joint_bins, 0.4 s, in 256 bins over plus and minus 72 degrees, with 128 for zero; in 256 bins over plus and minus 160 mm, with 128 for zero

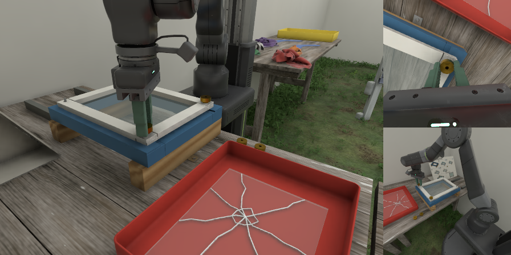R joints -25 44 67 0 69 -95, 615 183 122, 0 0 -100, 87 49 0, 25. Torso joints 413. Base. Camera 904 496 336, -73 -51 -46, -58 82 1

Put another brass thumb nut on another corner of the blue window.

128 128 128 128 128 219 0 128 128 128 128
